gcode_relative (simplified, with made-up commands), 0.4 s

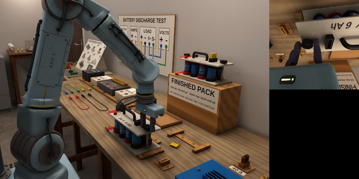R 414 -19 100, 0 0 -100, -13 99 0, 36. Camera -21 -648 467, 51 81 -29, 85 -53 0

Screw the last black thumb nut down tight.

G91 G1 X-10.4 Y-7.2 Z0.0 A0.0 B0.0 C43.7 S33.1
